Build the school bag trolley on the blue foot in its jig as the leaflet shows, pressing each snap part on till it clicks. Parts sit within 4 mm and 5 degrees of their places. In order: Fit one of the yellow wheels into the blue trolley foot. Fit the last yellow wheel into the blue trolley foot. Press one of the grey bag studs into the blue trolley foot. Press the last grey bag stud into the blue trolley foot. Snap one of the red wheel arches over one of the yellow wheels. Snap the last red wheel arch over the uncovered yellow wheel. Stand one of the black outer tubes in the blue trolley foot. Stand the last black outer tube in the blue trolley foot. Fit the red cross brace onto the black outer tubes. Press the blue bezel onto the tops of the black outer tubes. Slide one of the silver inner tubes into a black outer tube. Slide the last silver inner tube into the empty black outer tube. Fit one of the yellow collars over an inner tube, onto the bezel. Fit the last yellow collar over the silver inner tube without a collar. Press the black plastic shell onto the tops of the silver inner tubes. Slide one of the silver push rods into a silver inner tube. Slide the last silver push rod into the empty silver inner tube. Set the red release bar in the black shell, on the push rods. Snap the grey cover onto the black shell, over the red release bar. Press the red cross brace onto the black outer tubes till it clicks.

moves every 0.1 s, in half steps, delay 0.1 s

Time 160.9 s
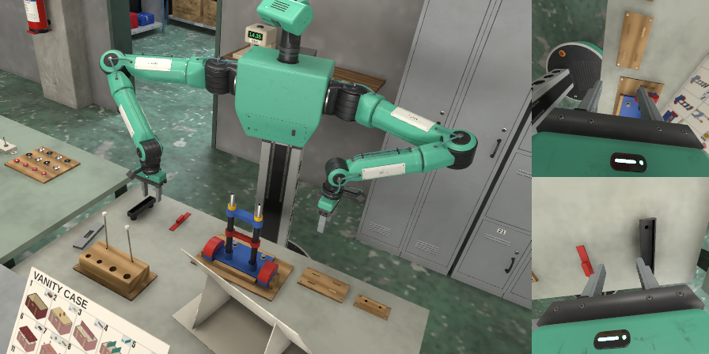C533 R412762589500600500410500544052e370654652 L570730528499600501454500411060e660649533

R440540545
R456526534500504500500
R476512517
hold
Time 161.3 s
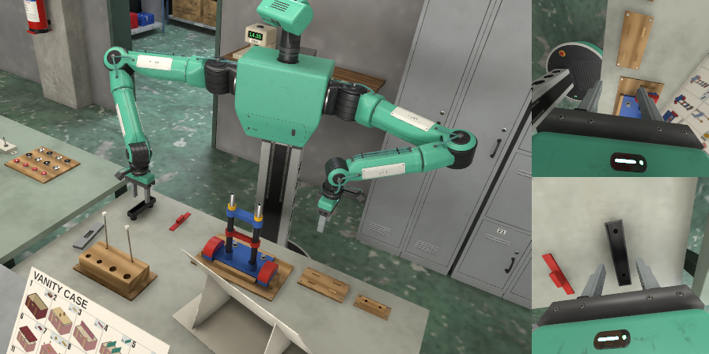C533 R400771598500600500412500547052e372653660 L570730528499600501454500411060e660649533

hold
hold
hold
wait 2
R504496499
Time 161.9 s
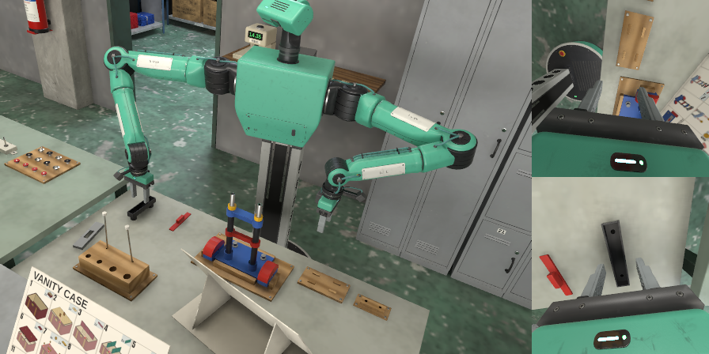C533 R399771598499600500412500547052e372653661 L570730528499600501454500411060e660649533

hold
R502498502
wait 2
R504526501
R506550499
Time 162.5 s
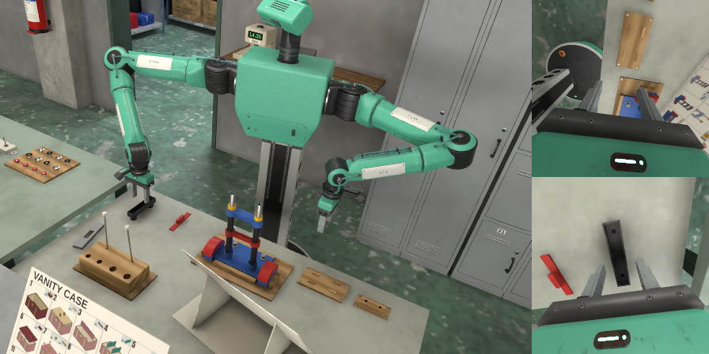C533 R400771597499600500412500547052e372653661 L570730528499600501454500411060e660649533

R506550499
R504538501e498520472
R502520502
hold
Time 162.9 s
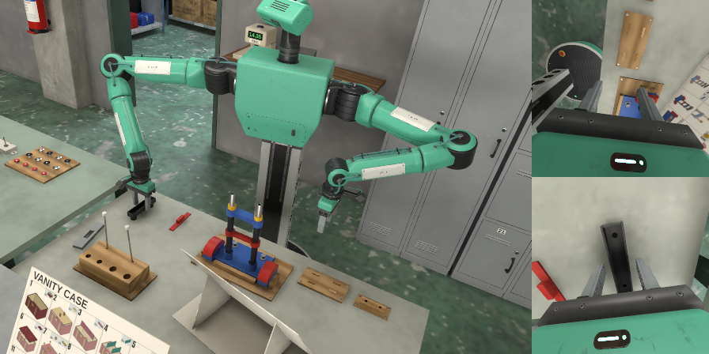C533 R401781597500600500412500547052e371657652 L570730528499600501454500411060e660649533

hold
R502498502500500500460
R502498502500500500460
R500498500500500500460
R500498500
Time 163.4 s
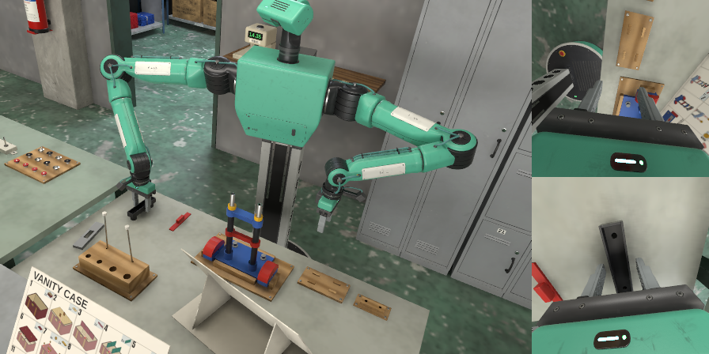C533 R401782597500600500412500547052e371657652 L570730528499600501454500411060e660649533

hold
R502498502500500500460
R502498502500500500490
R500498502500500500490
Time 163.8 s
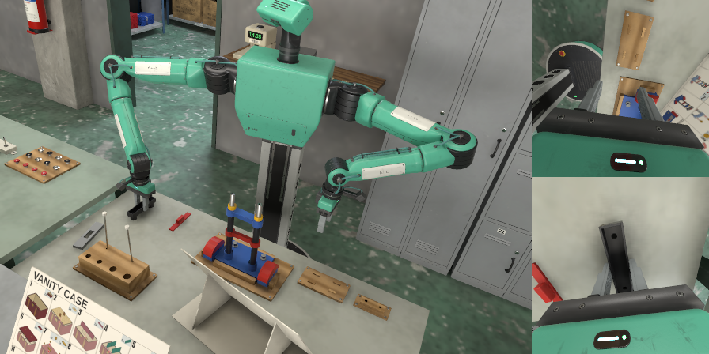C533 R401782597500600500412500547029e371657652 L570730528499600501454500411060e660649533

R500498502500500500490
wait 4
R507474477500492500500
R515450451500484500500
R525440432500476500500
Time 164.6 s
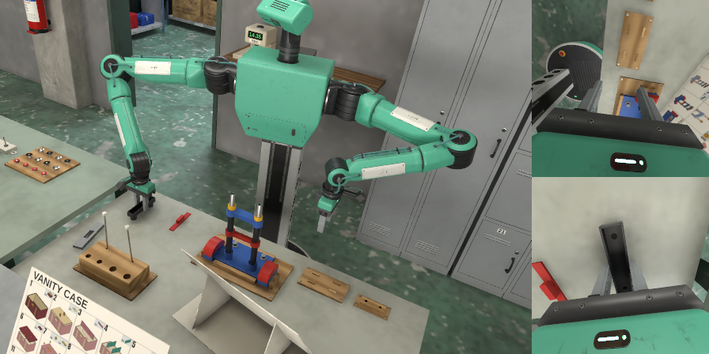C533 R401778593500600500410500543029e371657652 L570730528499600501454500411060e660649533

R534442423500472500500
R542442422500472500500
R544440423500472500500
R548436425500472500500
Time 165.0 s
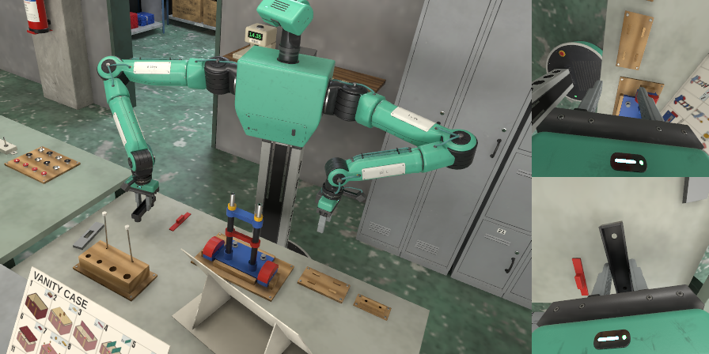C533 R409765577499600500403500524029e370657645 L570730528499600501454500411060e660649533

R551434430500472498500e501492433
R555434434500470498500
R558434437500470500500
R560434441500472500500
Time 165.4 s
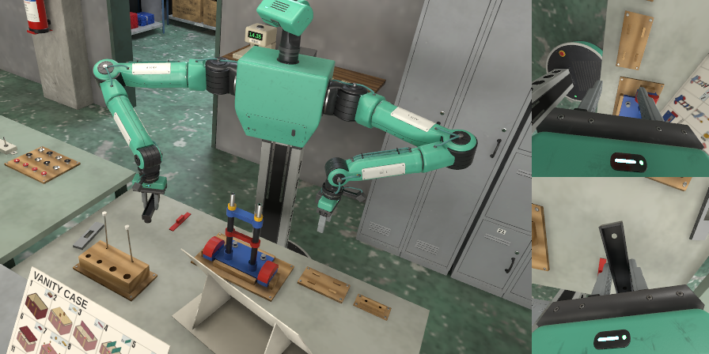C533 R420751561500600500400500501029e370656631 L570730528499600501454500411060e660649533

R563430443500472500500
R564430449500472500500
R568430450500472500500e518478423
R570430454500470498500e523474420
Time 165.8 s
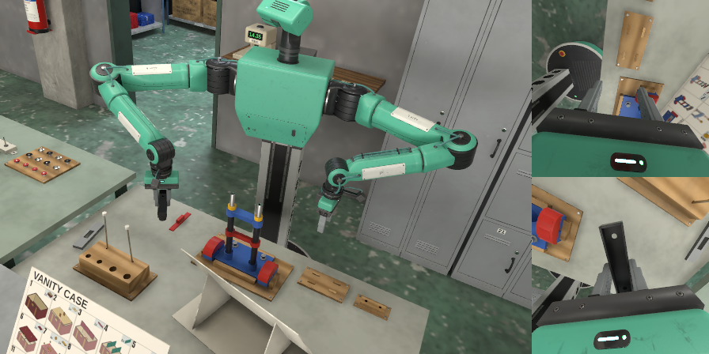C533 R433736549500600500402500480029e372653616 L570730528499600501454500411060e660649533

R571432458500470498500e525472422
R573432462500472500500
R578430465500472500500
R578434469500472500500
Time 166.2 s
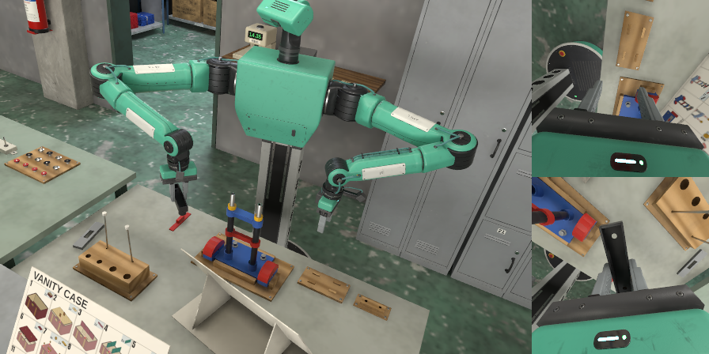C533 R449721540500600500409500459029e378647599 L570730528499600501454500411060e660649533

R581434473500472500500
R584436476500472498500e547466429
R586436480500470498500
R587442484500472500500
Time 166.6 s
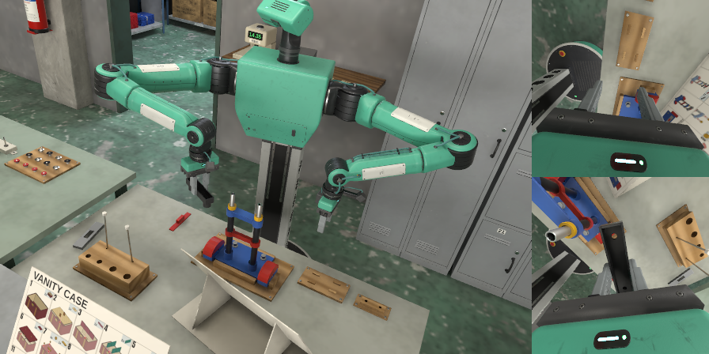C533 R467707533500600500420500440029e387640583 L570730528499600501454500411060e660649533

R589444488500472500500
R594448495500470498500
R597456501500472498500
R600470508500472500500e574476439
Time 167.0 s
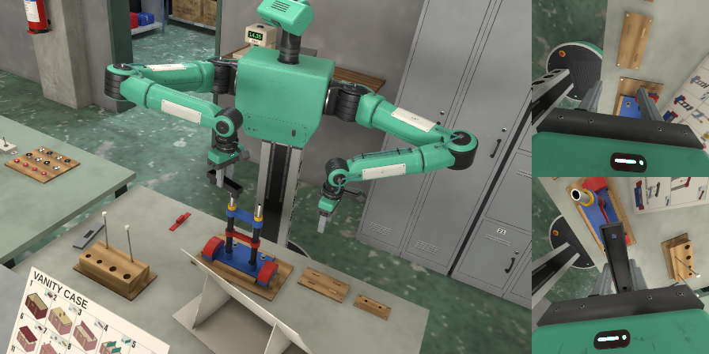C533 R488696531500600500436500423029e400634568 L570730528499600501454500411060e660649533

R597488513500472500500
R575512514500476498500
R544532514500482498500
R517524510498490498500
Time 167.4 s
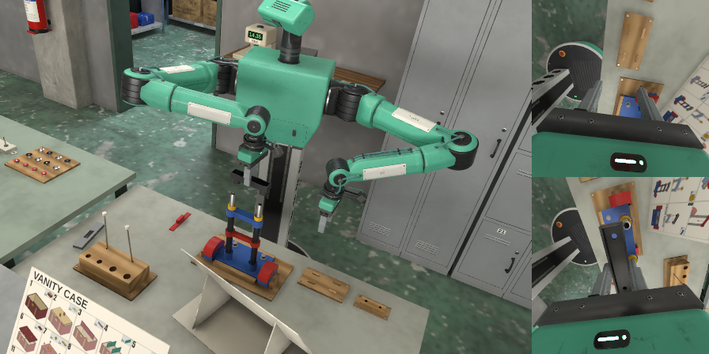C533 R506696533499600501451500413029e415632556 L571730528499600501454500411060e660649533

R503508506
R497500505500500500500
R498498502
R498500498
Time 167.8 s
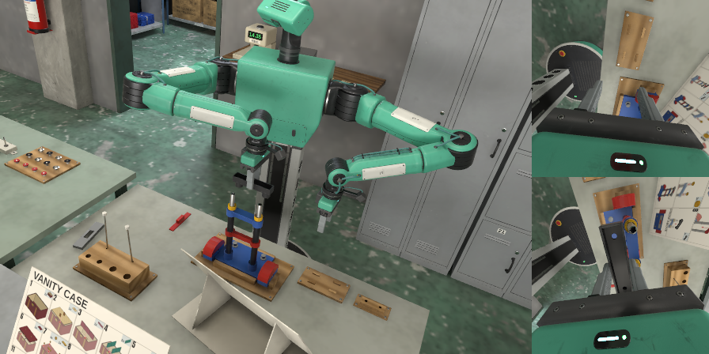C533 R508698534500600500454500411029e417634554 L570730528499600501454500411060e660649533

R486506484
R474512469
R476516471
R486516484
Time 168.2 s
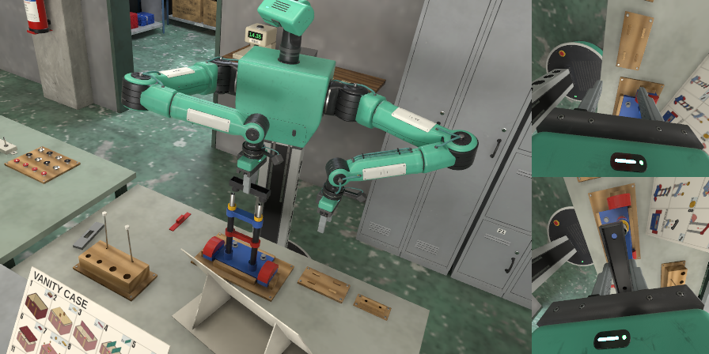C533 R504700529500600500454500411029e416635555 L570730528499600501454500411060e660649533

R493516495
R498518500
R498522502
R499524504
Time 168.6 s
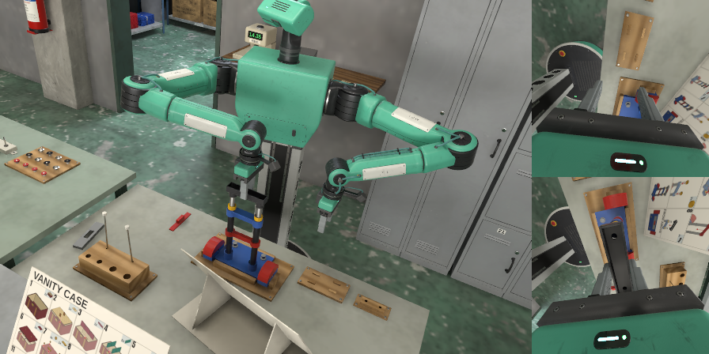C533 R503704527500600500454500411029e415638555 L570730528499600501454500411060e660649533

R499524504
R499524504
R498526502
hold
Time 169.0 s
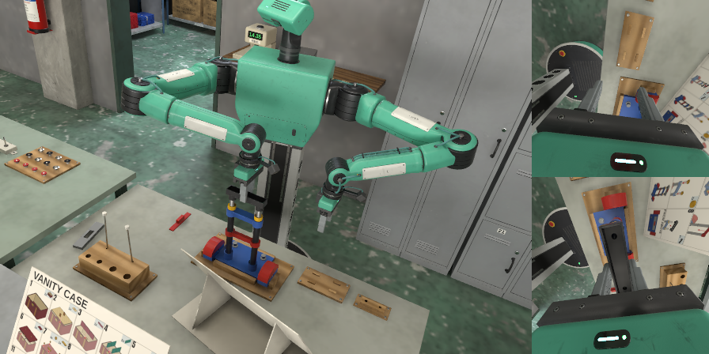C533 R503707527499600499454499411029e415639555 L570730529499600501454500411060e660649533

hold
R499508504
R499494504
R501492504
R501490504
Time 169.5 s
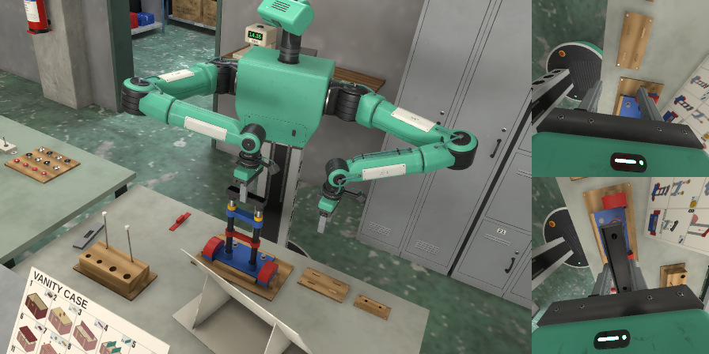C533 R503707527500600499454499411029e415639555 L570730528499600501454500411060e660649533

hold
hold
R499492504
hold
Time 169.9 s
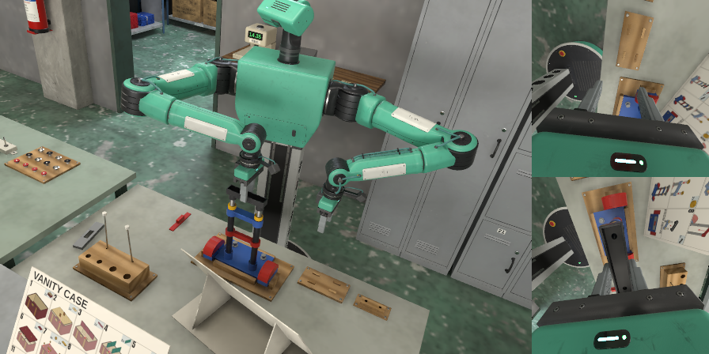C533 R503706527499600499454499411029e415639555 L570730528499600501454500411060e660649533

hold
R499498504
R499500504500500500515
hold
R498500502
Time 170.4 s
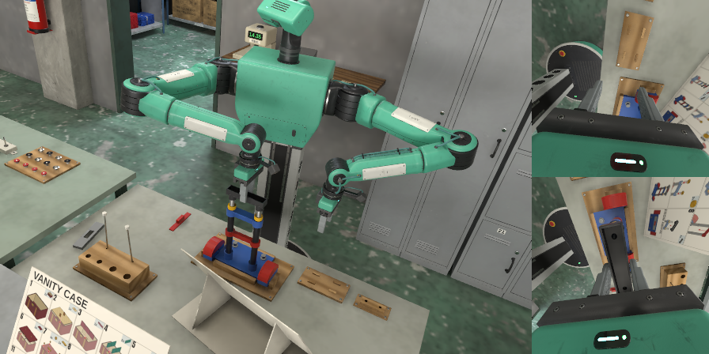C533 R503706527499600499454499411042e415639555 L570730528499600501454500411060e660649533

hold
R498494502502502500500
R496464503502506500500
R484438502500510498488e488464514
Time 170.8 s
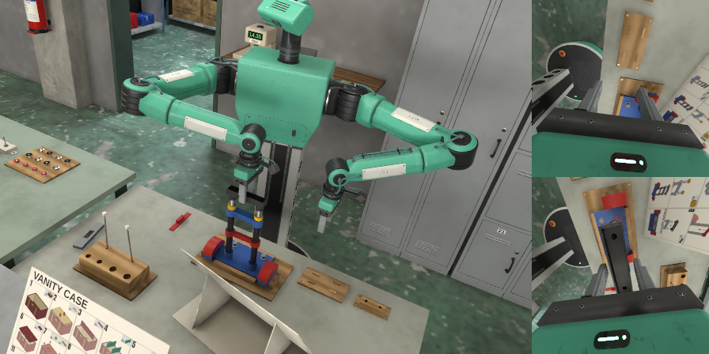C533 R503706527499600500453500412044e415639555 L570730528499600501454500411060e660649533

R451444497498518498500
R418466491500526500500
R401494487500532500500
R399514486500532500500
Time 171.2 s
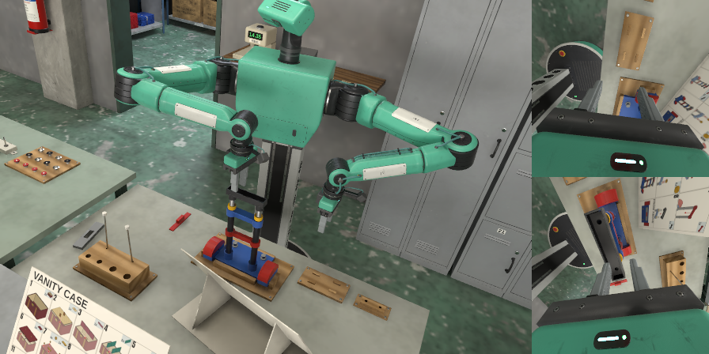C533 R494695526500600500442500419032e407633562 L570730528499600501454500411060e660649533

R401526487500530502500
R403530487500530502500
R406534489500530500500e455514551
R406536489500530500500e460514548
